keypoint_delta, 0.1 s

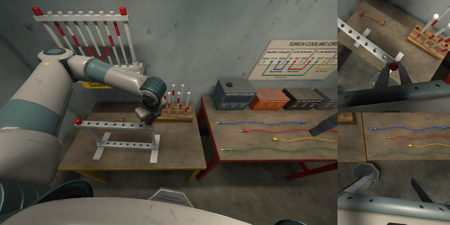R 583 347 194, 0 100 0, 99 0 -15, 128. L -101 481 349, -20 96 22, 74 0 67, 29. Base. Camera 828, 0 76 65, 100 0 0

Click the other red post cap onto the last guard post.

R500500500 L499503501479500481522500519 B500500500
